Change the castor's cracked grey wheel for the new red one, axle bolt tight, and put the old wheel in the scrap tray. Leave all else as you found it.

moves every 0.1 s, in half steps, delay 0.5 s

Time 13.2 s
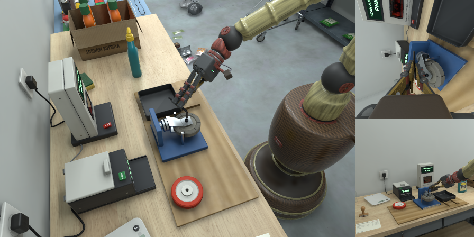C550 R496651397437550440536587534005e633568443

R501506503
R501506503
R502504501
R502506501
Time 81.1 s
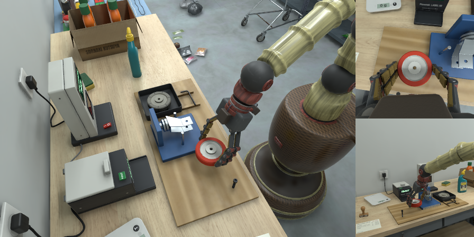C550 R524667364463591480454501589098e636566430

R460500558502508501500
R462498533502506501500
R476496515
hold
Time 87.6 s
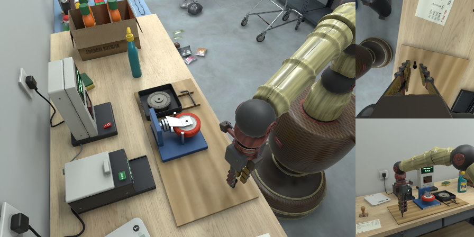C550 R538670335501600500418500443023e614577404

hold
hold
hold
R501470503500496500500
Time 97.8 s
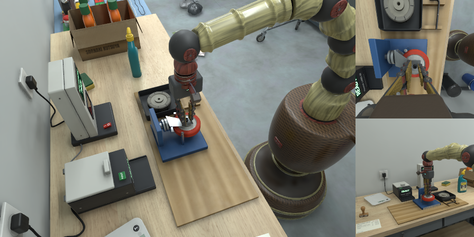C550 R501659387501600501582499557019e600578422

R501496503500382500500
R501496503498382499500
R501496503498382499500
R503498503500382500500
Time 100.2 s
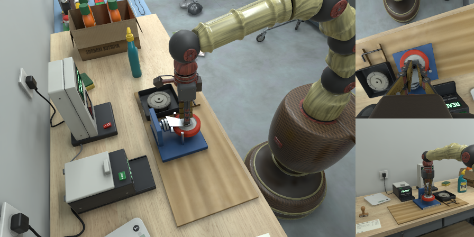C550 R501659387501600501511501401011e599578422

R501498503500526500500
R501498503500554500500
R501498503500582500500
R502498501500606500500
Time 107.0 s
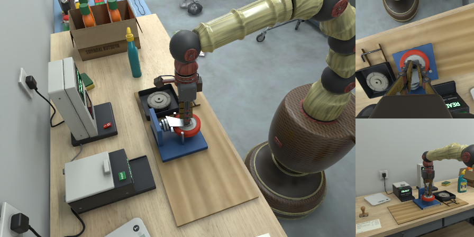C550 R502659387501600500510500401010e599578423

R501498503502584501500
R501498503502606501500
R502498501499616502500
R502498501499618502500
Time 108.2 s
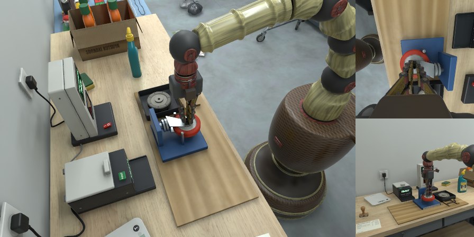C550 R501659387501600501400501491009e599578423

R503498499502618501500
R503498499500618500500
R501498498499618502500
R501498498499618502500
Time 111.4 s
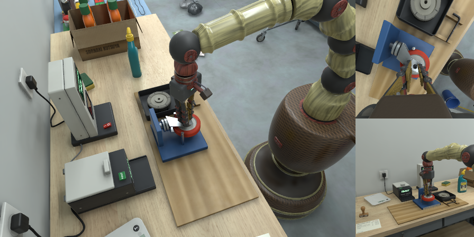C550 R501660387501600501550499586019e599578422

R501498503498382499500
R501498503500382500500
R501496503500382500500
R501496503498382499500
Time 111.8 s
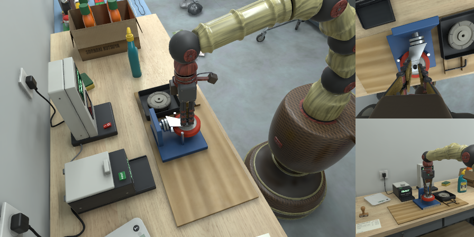C550 R501660387501600501465499594019e600578422

R501496503498382499500
R501496503500382500500
R501496503500382500500
R501498503498382499500
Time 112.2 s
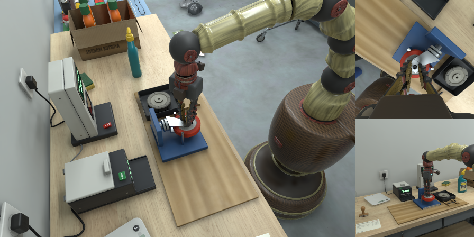C550 R501660387501600501405501532019e599578422

R503498503498382499500
R503496503498386499500
R502496501498406499500
R501496503500432500489
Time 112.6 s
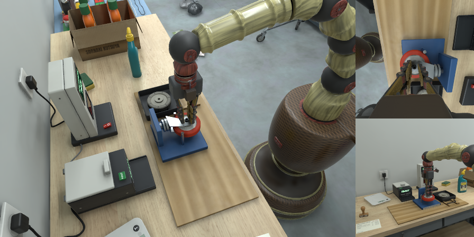C550 R501660387501600501416502446019e599578422

R501498503499462502500
R501496503499486502500
hold
hold
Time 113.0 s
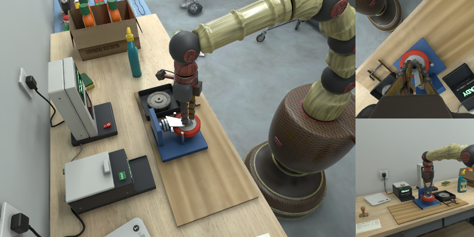C550 R501659387501600501485501401019e599578422

hold
hold
hold
R501498503500524500500
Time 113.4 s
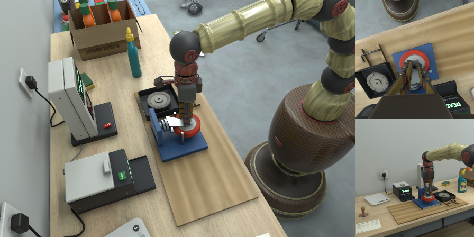C550 R501660387501600501510501400011e600578422

R501498503500552500500
R501498503500582500500
R503498503500606500500
R504498501500616500500
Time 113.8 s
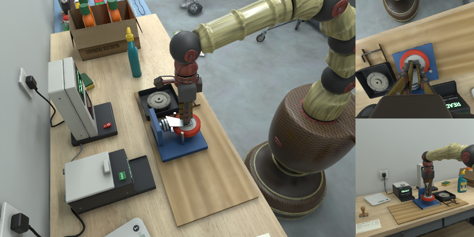C550 R501660387501600501510501400010e600578422

R504498501500618500500
R504498501500618500500
R504498501500618500500
R503498499502618501500
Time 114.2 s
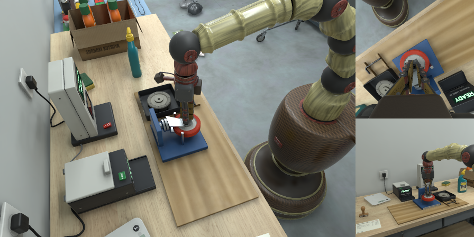C550 R501660387501600501464501407010e599578422

R503498499502618501500
R503498499500618500500
R503498499500618500500
R503498499500618500500
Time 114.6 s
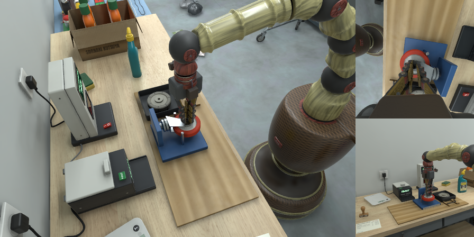C550 R501660387501600501405501469010e599578423

R503498499499618502500
R501498498499618502500
R501498498499616502500
R501498498500616500500
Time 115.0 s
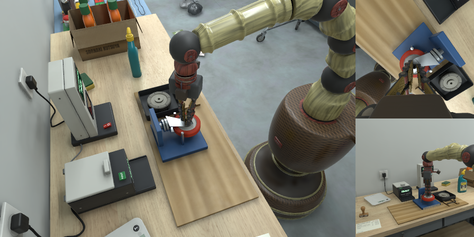C550 R501660387501600501416500555010e599578422

R501498498500618500500
R501498498499618502500
R501498498501618503500
R498498499499618502500
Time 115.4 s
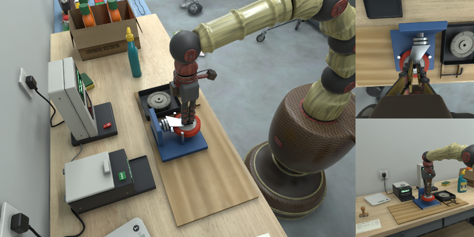C550 R502660387501600501489499599010e599578422

R498498499499618502500
R500498500499618502500
R500498500501618503500
R499498502501618503500
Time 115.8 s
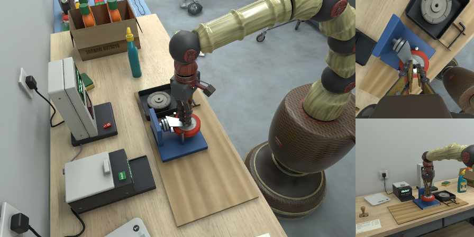C550 R502660387501600501570498571010e599578422

R499498502499614502500
R499498502499594502500
R499498502500568500509
R499498502500538500500
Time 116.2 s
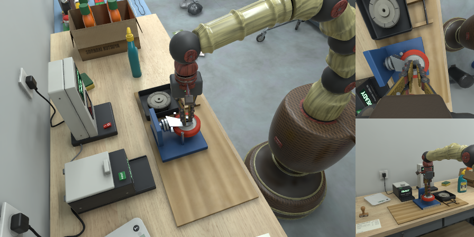C550 R502660387501600501600499491010e599578422

R501498503499510502500
R501498503499478502500
R501498503500450500500
R501498503500420500500
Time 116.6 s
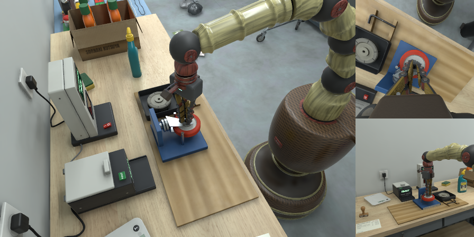C550 R502660387501600501565500424010e599579422

R501496503500396500500
R503494503498386499500
R501496503498386499500
R501496503498386499500
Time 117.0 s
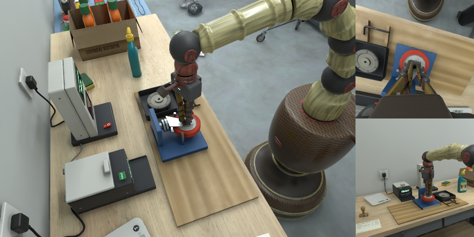C550 R502660387501600501566500425018e599578422

R501498503498384499500
R501496503498384499500
R503496503500384500500
R501496503500384500500
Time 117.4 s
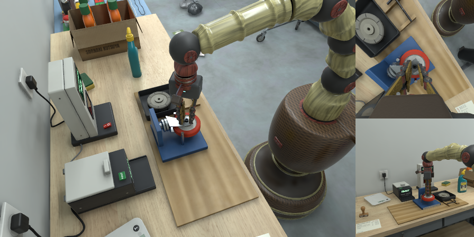C550 R501660387501600501600499492019e599578422

R501498503498386499500
R501498503498386499500
R501498503498384499500
R501496503500384500500
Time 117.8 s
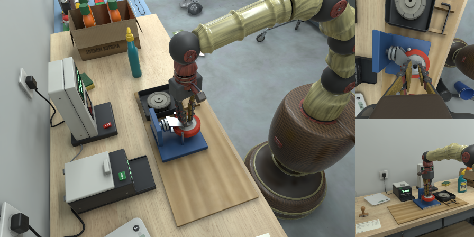C550 R501660387501600501570499571019e599578422

R501496503500386500500
R504496501498386499500
R503496503498384499500
R501496503500384500500
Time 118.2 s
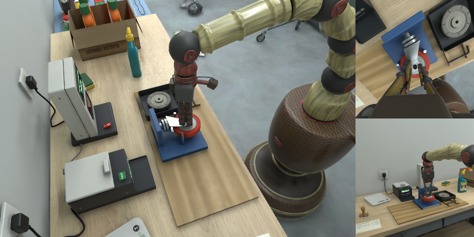C550 R501660387501600501491499600019e599578422

R501498503500388500500
R501498503498408499500
R501498503498434499489
R501496503500464500500
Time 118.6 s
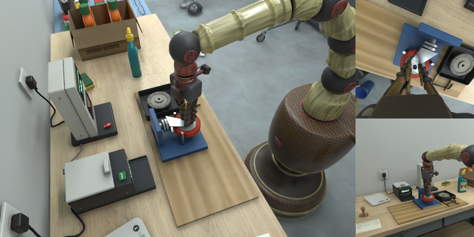C550 R502660387501600501418501558019e599578422

R501496503500486500500
hold
hold
hold
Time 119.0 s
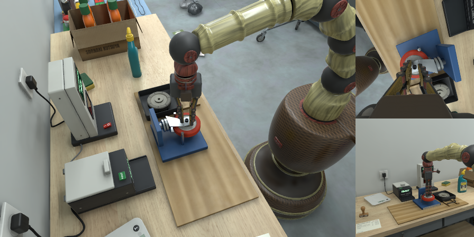C550 R501660387501600501401501487019e599578422

hold
R501496503499500502497
hold
hold
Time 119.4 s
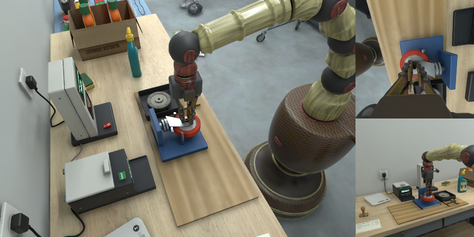C550 R501660387501600501403502476011e599578422

hold
hold
hold
hold
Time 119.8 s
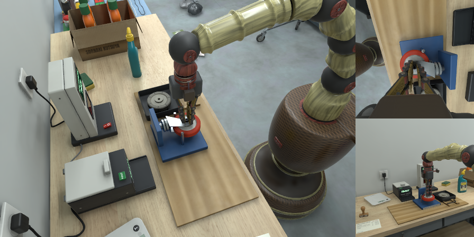C550 R501660387501600501403501476010e599578422

hold
R501494503500524500500
R501494503500552500500
R501494503500580500500
R503494503500604500500
R504494501502614501500
R504494501502616501500
R504494501500616500500
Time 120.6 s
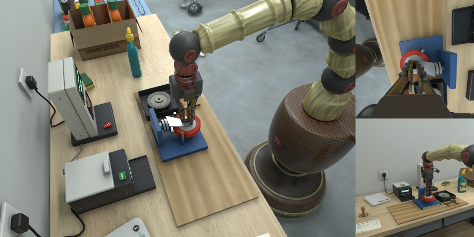C550 R501660387501600501401501488010e599578422

R504494501500616500500
R502494501500616500500
R503494499500616500500
R503494499499616502500
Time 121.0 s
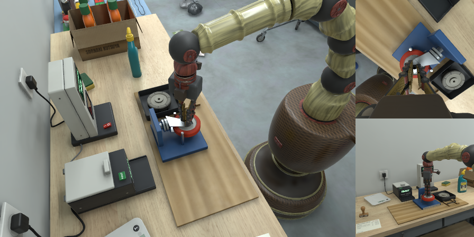C550 R501660387501600501421500561010e599578422

R503494499501616503500
R503494499500616500500
R501494498500610500500
R502498501500486500500
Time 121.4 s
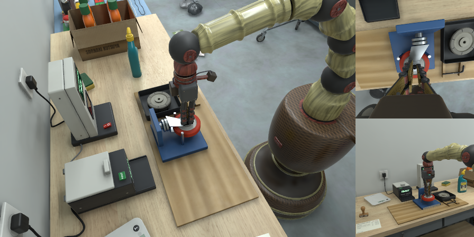C550 R501660387501600501496499600010e599578422

hold
hold
hold
hold
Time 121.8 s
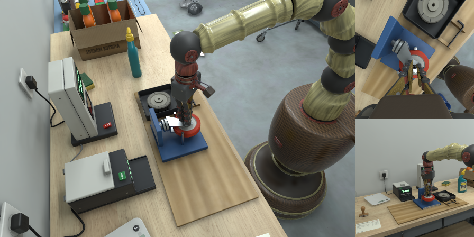C550 R502660387501600501573498568010e599578422

R502498501500498500509
hold
hold
hold
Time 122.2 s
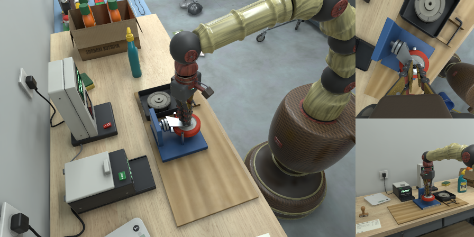C550 R502660387501600501562498579009e600578422

hold
hold
hold
hold
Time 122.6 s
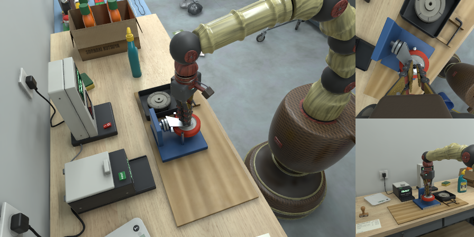C550 R502660387501600502561498579009e599578422

hold
R501476504500498500500
R503456510499492502500
R506456525497468508500
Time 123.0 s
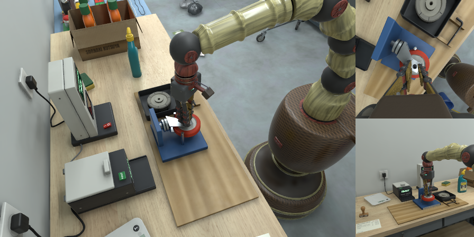C550 R502660387501600502561498579018e599578422

R510472544496442511495
R513484558498420516500
R516496567501406520500
R517502570504402523500
R515504569508402524500
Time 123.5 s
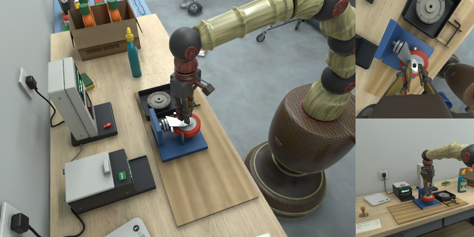C550 R502655388500600501556499583018e602576424

R515506569512402526500
R516510567516404525500
R517516564520408526500
R517522559522412527500
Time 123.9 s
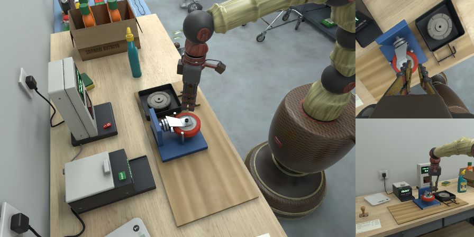C550 R504653401488599496497503600015e616569433

R517530553524416528500
R518534551525422526500
R516538549527426527500
R513542545528430527500
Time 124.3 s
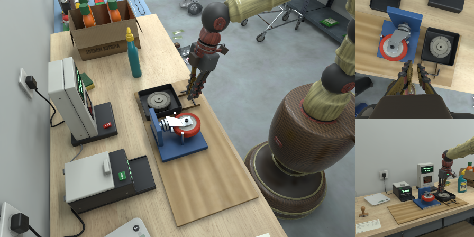C550 R508655415473596491432488573013e629565439

R513544541527436525500
R503544527519454518500
R493540512511474510500
R492524504507488505500
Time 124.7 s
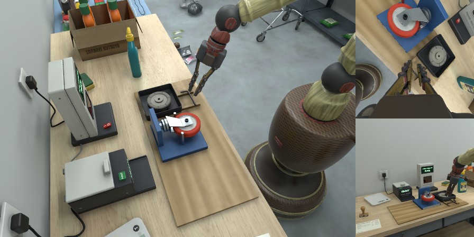C550 R511663427461591486408464517013e637564443

hold
hold
hold
hold
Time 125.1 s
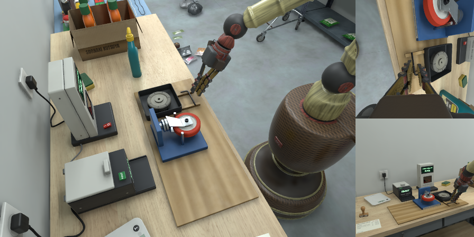C550 R512673434453587483417450474013e637566444

hold
R500498500
R501498498
hold
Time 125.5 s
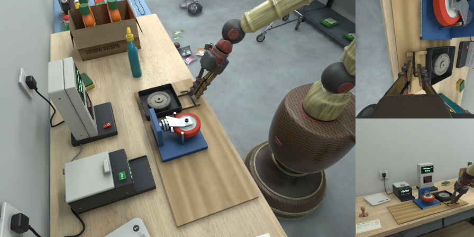C550 R511675434453587483419450471013e637567444

hold
hold
R502500501
R500502500
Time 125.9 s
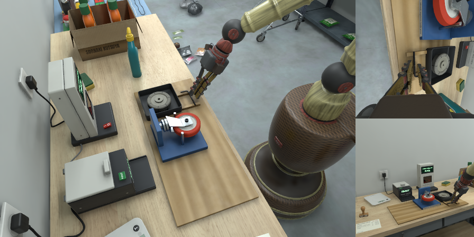C550 R511675434453587483418450471013e637567444

R497506501
R496506501500502500500
R497506501
R498504499
R498504499
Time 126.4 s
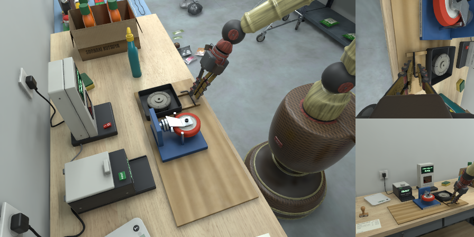C550 R511676434453587483418450471013e636567444

R498504499
R498504499
R498504499
R498504499
